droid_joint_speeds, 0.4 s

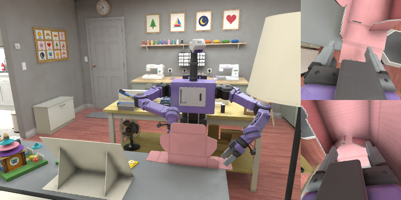R joints 85 25 89 81 -61 -105 -1, 552 -81 854, 0 0 -100, 100 1 0, 76. L joints 65 54 107 80 -47 -74 -52, 583 224 825, 11 -63 -77, -99 -8 -8, 82. Torso joints 692. Base. Camera 1759 116 1465, -94 -25 -25, -26 97 -2

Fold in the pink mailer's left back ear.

[0.01, 0.00, 0.00, 0.00, 0.01, -0.01, 0.01, 0.17, 0.24, 0.07, -0.33, 0.63, -0.54, 0.12, 0.71, 0.30, -0.003, 0.000, 0.000, 0.000]
